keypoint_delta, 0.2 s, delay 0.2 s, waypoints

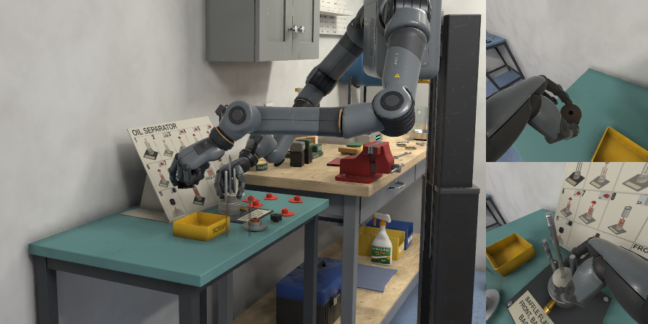R -41 444 1934, 3 76 -64, -99 9 6, 22, tips 17 18 124, 25 68 125, 6 45 63, -14 43 57. L -139 328 1580, -20 86 46, 86 -6 50, 21, tips 18 -21 123, 26 -73 125, 6 -45 63, -14 -43 56. Base. Camera 502, 0 17 98, 100 0 0

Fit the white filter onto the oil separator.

R499499500484502501515498499t502515498i499486496m500500500r500500500 L500500501487501492513499507t502488498i499512497m500500500r500501501 B500500500
